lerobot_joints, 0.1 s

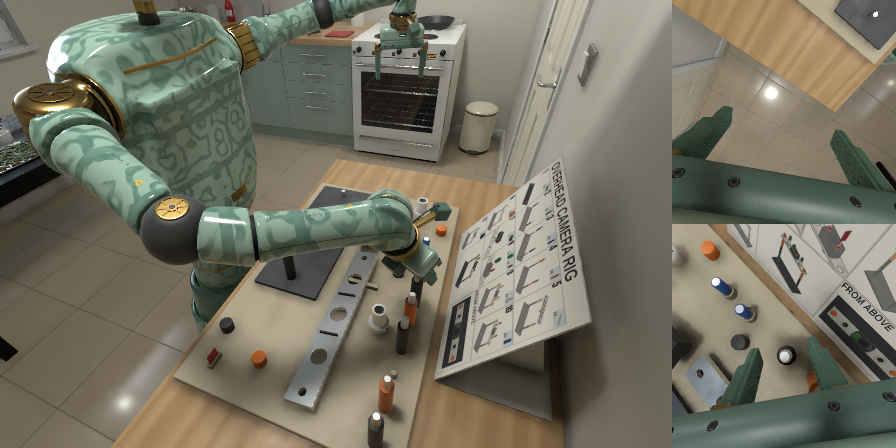R joints 79 21 -85 61 -109 66 -43, 628 -83 120, 24 42 -88, 87 -50 0, 50. L joints 113 71 -94 95 143 -133 3, 435 452 323, -1 7 -100, -94 -35 -1, 110. Torso joints 394. Base. Camera 677 -558 632, -33 69 -64, 92 38 -5
{"right_j1.pos": 79.1, "right_j2.pos": 21.4, "right_j3.pos": -84.6, "right_j4.pos": 60.7, "right_j5.pos": -108.7, "right_j6.pos": 65.7, "right_j7.pos": -42.8, "right_grip.pos": 45, "left_j1.pos": 113.3, "left_j2.pos": 71.3, "left_j3.pos": -94.2, "left_j4.pos": 95.2, "left_j5.pos": 143.1, "left_j6.pos": -133.1, "left_j7.pos": 3.4, "left_grip.pos": 100, "t1.pos": 393.9, "forward.pos": 0.0, "left.pos": 0.0, "turn_left.pos": 0.0}

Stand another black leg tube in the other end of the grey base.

{"right_j1.pos": 77.3, "right_j2.pos": 20.6, "right_j3.pos": -84.6, "right_j4.pos": 58.9, "right_j5.pos": -108.6, "right_j6.pos": 64.0, "right_j7.pos": -43.6, "right_grip.pos": 45, "left_j1.pos": 113.3, "left_j2.pos": 71.3, "left_j3.pos": -94.2, "left_j4.pos": 95.2, "left_j5.pos": 143.1, "left_j6.pos": -133.1, "left_j7.pos": 3.4, "left_grip.pos": 100, "t1.pos": 393.9, "forward.pos": -0.1, "left.pos": -0.1, "turn_left.pos": 0.0}
